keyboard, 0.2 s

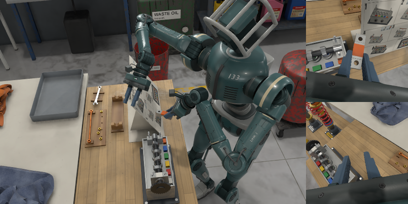R -152 928 992, -39 65 -65, -86 -1 51, 30. L 17 1002 985, -61 75 26, 39 0 92, 21. Base. Camera 1257, -4 68 73, 100 5 0

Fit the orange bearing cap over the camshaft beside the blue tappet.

L> a6 r1 s13 q8 x21
